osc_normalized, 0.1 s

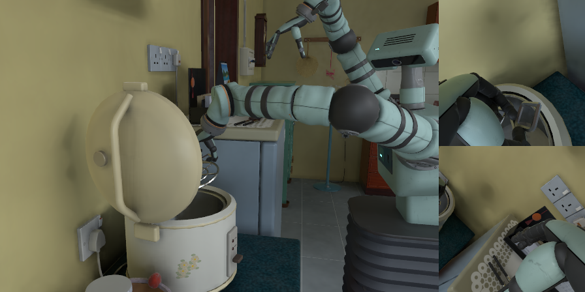R 404 38 573, 0 0 -100, 100 0 0, 81, tips 13 -10 103, 18 89 104, 3 90 105. L 601 264 286, -10 -29 -95, -99 0 10, 7, tips 14 -21 90, 16 -43 92, 5 -37 58. Camera 355 1136 527, 22 -95 -21, -97 -22 0

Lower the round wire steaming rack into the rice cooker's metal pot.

[0.000, 0.000, 0.000, 0.000, 0.000, 0.000, -1.00, 0.000, 0.000, 0.000, 0.000, 0.000, 0.000, 0.000, 0.000, 0.000, 0.079, 0.068, -0.014, -0.018, 0.012, -0.001, 0.93, 0.000, 0.000, 0.000, 0.000, 0.000, 0.000, 0.000, 0.000, 0.000]
